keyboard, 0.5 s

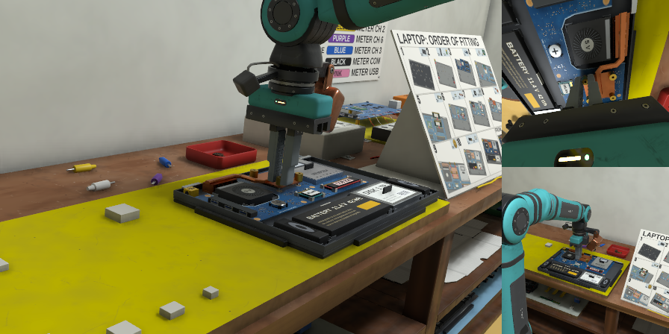R 66 231 816, 0 100 0, -81 0 58, 11. Camera 1086, 3 27 96, 100 -10 0

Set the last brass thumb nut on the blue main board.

> e56 x11
